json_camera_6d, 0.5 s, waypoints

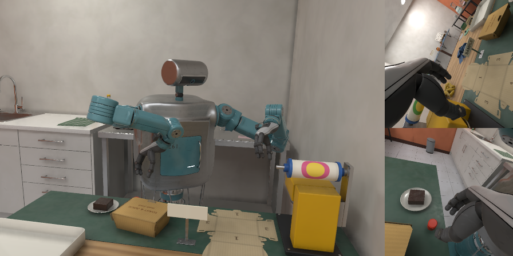R -197 183 1168, -19 97 -13, -74 -6 67, 46, tips 15 16 124, 21 78 125, 4 77 125. L 278 106 1102, 4 97 -24, 63 16 76, 70, tips 15 -4 124, 21 -89 126, 4 -89 125. Base. Camera 545, 3 -98 -19
{"right": {"position": [-0.197, 0.183, 1.168], "rotation": [-0.648, -0.222, -0.729, -0.737, -0.057, 0.673], "gripper": 0.046, "thumb": [0.015, 0.016, 0.124], "index": [0.021, 0.078, 0.125], "middle": [0.004, 0.077, 0.125]}, "left": {"position": [0.278, 0.106, 1.102], "rotation": [-0.779, 0.179, 0.601, 0.625, 0.163, 0.763], "gripper": 0.070, "thumb": [0.015, -0.004, 0.124], "index": [0.021, -0.089, 0.126], "middle": [0.004, -0.089, 0.125]}, "base": [0.000, 0.000, 0.000]}

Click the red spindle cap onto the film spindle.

{"right": {"position": [-0.218, 0.224, 1.181], "rotation": [-0.648, -0.266, -0.714, -0.701, -0.159, 0.696], "gripper": 0.046, "thumb": [0.015, 0.015, 0.124], "index": [0.022, 0.078, 0.125], "middle": [0.004, 0.077, 0.125]}, "left": {"position": [0.278, 0.107, 1.102], "rotation": [-0.779, 0.179, 0.601, 0.626, 0.163, 0.763], "gripper": 0.071, "thumb": [0.015, -0.005, 0.124], "index": [0.021, -0.089, 0.126], "middle": [0.004, -0.089, 0.125]}, "base": [0.000, 0.000, 0.000]}
